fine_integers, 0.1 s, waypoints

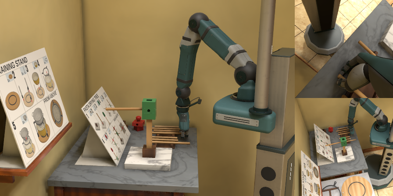R 410 -102 26, 25 -55 -80, -34 72 -60, 7, tips 15 36 124, 21 58 125, 4 59 125. Base. Camera -518 1695 754, 53 -81 -26, -84 -54 0
40974,-10176,2639,-6146,27889,-9334,742,1523,3633,12374,2128,5841,12501,372,5909,12536,0,0,0

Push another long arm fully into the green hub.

39778,-10814,2632,-5900,27986,-9376,0,1617,4587,12057,2048,5310,12348,388,5529,12410,81,1,-11
